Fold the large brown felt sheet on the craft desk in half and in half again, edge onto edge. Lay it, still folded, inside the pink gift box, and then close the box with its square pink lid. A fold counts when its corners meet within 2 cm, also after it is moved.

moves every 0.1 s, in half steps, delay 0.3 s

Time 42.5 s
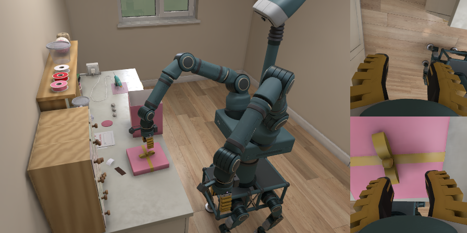C534 R467741536500600500456500590045e516638578 L545700406500600500472500596051e593607459

R499500476
R500500490
R499500496
hold
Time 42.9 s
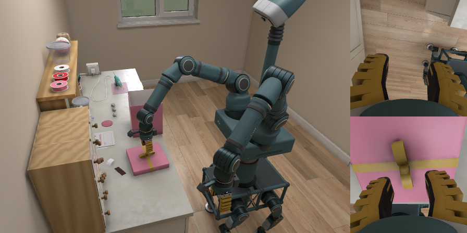C534 R466741528500600500457500590045e516641572 L545700406500600500472500596051e593607459

hold
R500508500
R500518500
R500528500
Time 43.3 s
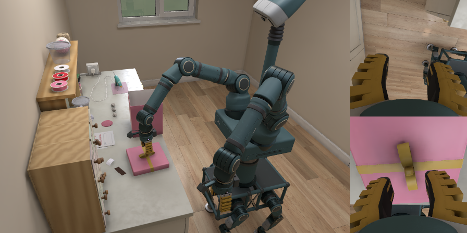C534 R466741527500600500457500590045e516641572 L545700406500600500472500596051e593607459

R500534500
R500534500
R501530502
R501524502
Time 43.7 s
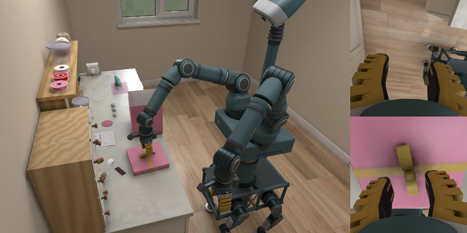C534 R466747526500600500457500590045e515645571 L545700406500600500472500596051e593607459

R500518500
R499510498
hold
hold
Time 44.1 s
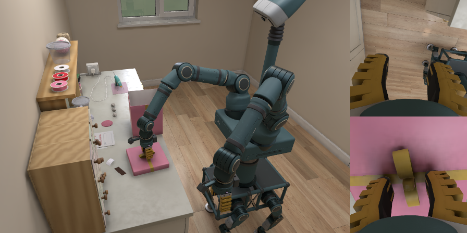C534 R467752527500600500457500590045e514648570 L545700406500600500472500596051e593607459

R500498500500500500465
hold
hold
hold
hold
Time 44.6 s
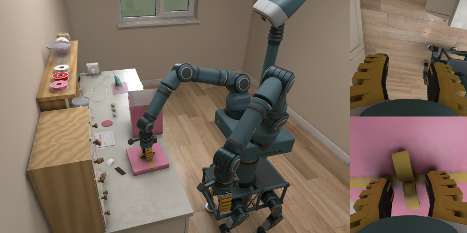C534 R466752527500600500457500590043e514648570 L545700406500600500472500596051e593607459

hold
hold
R500502500500502500495
hold
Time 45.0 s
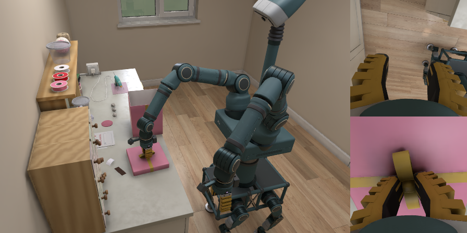C534 R466752527500600500457500590017e514648570 L545700406500600500472500596051e593607459

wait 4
R500488500
R500472500
R500444500500500500504e510464515
R500420500e515450519
